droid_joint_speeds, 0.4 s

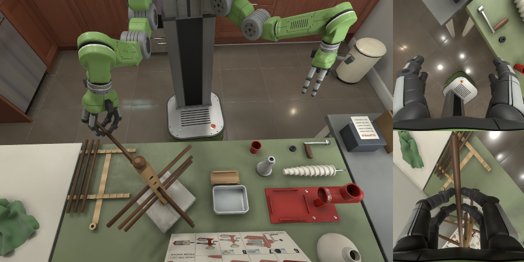R joints 8 4 72 55 106 146 -24, 582 -335 296, 26 -29 -92, -57 72 -39, 7, tips 18 -12 146, 18 11 147, -18 12 146, -18 -11 147. L joints 43 -21 84 60 124 143 -144, 402 488 210, 15 13 -98, 71 -71 2, 126, tips 18 74 147, 18 -74 147, -18 -74 147, -18 74 147. Torso joints 692. Base. Camera 953 -60 854, -50 4 -86, 11 99 -2

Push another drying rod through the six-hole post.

[-0.02, 0.06, -0.06, -0.02, 0.01, -0.03, 0.05, 1.00, 0.000, 0.000, 0.000, 0.000, 0.000, 0.000, 0.000, 0.000, 0.000, 0.000, 0.000, 0.000, 0.00, 0.00, 0.00, 0.00, 0.00, 0.00, 0.00, 0.00, 0.000, 0.000, 0.000, 0.000, 0.000, 0.000, 0.000, 0.000, 0.000, 0.000, 0.000, 0.000, 0.000, 0.000, 0.000, 0.000]
